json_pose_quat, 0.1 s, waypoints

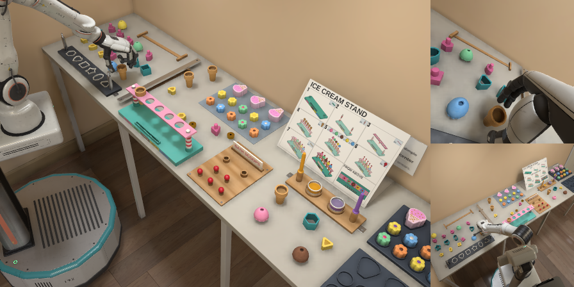R 536 234 76, 0 1 -100, 100 10 0, 66, tips 21 20 177, 34 108 178, 9 108 178, -14 57 94, -30 55 85. Base. Camera 219 -1466 1204, 31 64 -70, 90 -43 0
{"arm": {"position": [0.536, 0.234, 0.076], "rotation": [0.002, -0.673, -0.740, -0.003], "gripper": 0.066, "thumb": [0.021, 0.020, 0.177], "index": [0.034, 0.108, 0.178], "middle": [0.009, 0.108, 0.178], "ring": [-0.014, 0.057, 0.094], "little": [-0.030, 0.055, 0.085]}, "base": [0.000, 0.000, 0.000]}

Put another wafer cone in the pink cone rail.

{"arm": {"position": [0.536, 0.233, 0.074], "rotation": [0.000, -0.673, -0.740, -0.001], "gripper": 0.051, "thumb": [0.022, 0.028, 0.177], "index": [0.034, 0.100, 0.178], "middle": [0.008, 0.100, 0.178], "ring": [-0.015, 0.057, 0.093], "little": [-0.030, 0.056, 0.084]}}
